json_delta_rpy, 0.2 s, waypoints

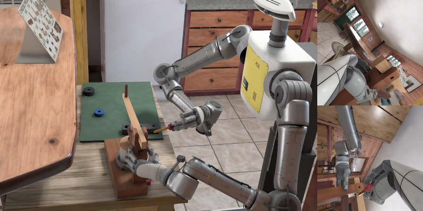R 466 131 238, 97 19 -14, -6 78 62, 14, tips 16 35 134, 26 63 135, 6 66 136, -11 46 60. L 602 193 188, 7 -100 1, -100 -7 0, 42, tips 14 -22 134, 27 -80 135, 7 -80 135, -11 -81 131. Base. Camera 812 1472 1163, -18 -84 -52, -98 18 5

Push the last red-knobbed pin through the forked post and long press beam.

{"right": {"position": {"x": 2.8, "y": 27.9, "z": 4.1}, "rotation": {"roll": 5.1, "pitch": -4.3, "yaw": -4.9}, "grip": 0.01, "thumb": {"thumb_x": -1.0, "thumb_y": 25.8, "thumb_z": -10.0}, "index": {"index_x": -2.1, "index_y": -11.5, "index_z": -4.6}, "middle": {"middle_x": 0.3, "middle_y": -15.1, "middle_z": -7.1}, "ring": {"ring_x": 0.1, "ring_y": -1.2, "ring_z": 1.5}}, "left": {"position": {"x": -0.6, "y": -0.3, "z": -7.0}, "rotation": {"roll": 0.9, "pitch": 0.2, "yaw": 0.4}, "grip": 0.27, "thumb": {"thumb_x": 3.0, "thumb_y": -33.8, "thumb_z": -10.0}, "index": {"index_x": -3.8, "index_y": 21.0, "index_z": -5.3}, "middle": {"middle_x": -0.9, "middle_y": 11.7, "middle_z": -3.3}, "ring": {"ring_x": -0.2, "ring_y": 4.8, "ring_z": -0.8}}, "base": {"forward": 0.1, "left": 0.6, "turn_left": 0.0}}
